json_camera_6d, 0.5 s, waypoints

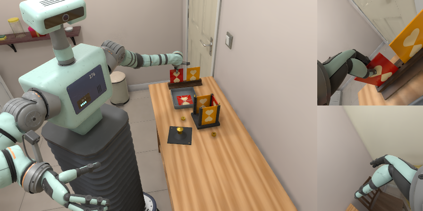R -124 165 484, 91 -6 40, 36 57 -74, 81, tips 13 -10 103, 18 89 104, 3 90 105. L 132 -247 1687, 5 73 68, 10 68 -73, 0, tips 13 -33 104, 20 -44 105, 5 -44 105. Base. Camera 1008, -6 -77 -63
{"right": {"position": [-0.124, 0.165, 0.484], "rotation": [0.186, -0.820, -0.541, 0.360, 0.569, -0.739], "gripper": 0.081, "thumb": [0.013, -0.010, 0.103], "index": [0.018, 0.089, 0.104], "middle": [0.003, 0.090, 0.105]}, "left": {"position": [0.132, -0.247, 1.687], "rotation": [0.993, -0.110, 0.039, 0.103, 0.676, -0.730], "gripper": 0.000, "thumb": [0.013, -0.033, 0.104], "index": [0.020, -0.044, 0.105], "middle": [0.005, -0.044, 0.105]}, "base": [0.000, 0.000, 0.000]}

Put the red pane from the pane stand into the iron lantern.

{"right": {"position": [-0.123, 0.164, 0.485], "rotation": [0.185, -0.820, -0.541, 0.360, 0.569, -0.739], "gripper": 0.081, "thumb": [0.013, -0.010, 0.103], "index": [0.018, 0.089, 0.104], "middle": [0.003, 0.090, 0.105]}, "left": {"position": [0.131, -0.265, 1.673], "rotation": [0.993, -0.110, 0.038, 0.103, 0.676, -0.730], "gripper": 0.000, "thumb": [0.019, -0.069, 0.080], "index": [0.015, -0.025, 0.095], "middle": [0.003, -0.026, 0.093]}, "base": [0.000, 0.000, 0.000]}
